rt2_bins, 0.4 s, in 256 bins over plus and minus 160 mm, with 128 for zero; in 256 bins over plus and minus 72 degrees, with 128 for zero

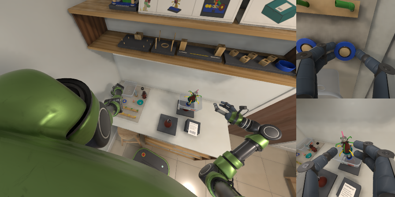R 602 -221 410, 72 61 -34, 61 -79 -12, 32, tips 0 -25 145, 12 24 147, -12 24 147. L 473 629 27, 0 0 -100, -19 98 0, 38, tips 0 28 145, 12 -27 147, -12 -27 147. Base. Camera 96 35 975, 48 26 -83, 48 -88 0

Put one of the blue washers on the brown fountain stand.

0 128 128 128 128 128 128 189 128 128 128 128 128 128 128 128 128 129 118 149 128 131 126 208 128 128 128 128 128 128 128 128 128 128 128 128
